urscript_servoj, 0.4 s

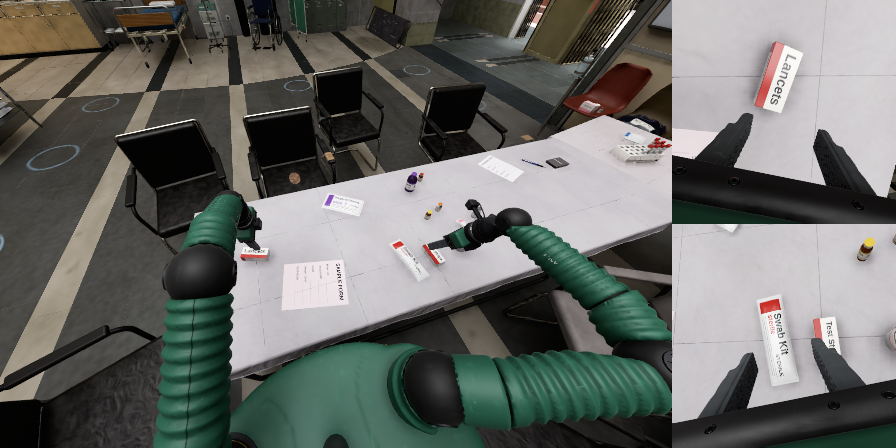R joints 115 72 88 111 115 -57 -16, 387 -518 190, 43 10 -90, 14 -99 -4, 64. L joints -21 52 -19 72 22 46 72, 658 86 152, 24 -5 -97, 94 -26 24, 72. Torso joints 628. Base. Camera 104 -29 848, 58 -21 -79, -34 -94 0
servoj([2.0008, 1.2642, 1.5359, 1.9396, 2.0083, -0.9934, -0.2710]) # right
rq_move(107) # right
servoj([-0.3714, 0.8993, -0.3362, 1.2516, 0.3771, 0.7986, 1.2605]) # left
rq_move(88) # left
set_torso([0.628])
set_base([0.000, 0.000, 0.0000])

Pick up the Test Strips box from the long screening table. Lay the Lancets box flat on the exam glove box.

servoj([1.8466, 1.2986, 1.3440, 1.7682, 1.8817, -0.9757, -0.2409]) # right
servoj([-0.4791, 1.2121, -0.4810, 0.8275, 0.1429, 1.0855, 1.4334]) # left
set_base([0.000, 0.000, -0.0001])
